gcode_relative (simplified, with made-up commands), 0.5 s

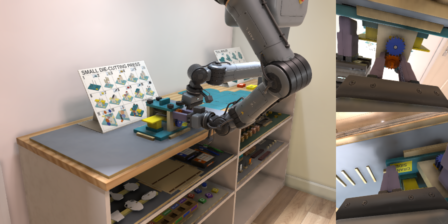R 301 1 884, 18 0 -98, 1 100 0, 0. L 279 100 939, 100 -1 -2, 1 100 0, 34. Base. Camera -420 1035 1307, 60 -74 -30, -78 -63 0

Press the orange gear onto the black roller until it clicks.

T2 G91 G1 X-14.1 Y-0.1 Z-1.4 A0.0 B0.0 C0.0 S0.2
M100 (base) 0.4 0.0 0.0
